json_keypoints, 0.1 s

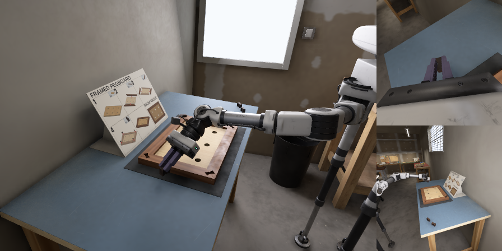R 938 318 910, 52 64 -57, 78 -63 0, 13. Base. Camera 803 935 1407, 9 -88 -48, -99 -12 3
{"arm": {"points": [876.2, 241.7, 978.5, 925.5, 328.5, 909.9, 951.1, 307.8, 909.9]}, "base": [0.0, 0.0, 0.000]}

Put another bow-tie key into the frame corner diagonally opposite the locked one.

{"arm": {"points": [873.4, 240.4, 978.5, 927.8, 323.1, 910.0, 943.3, 310.5, 909.9]}, "base": [-0.2, -0.1, 0.000]}
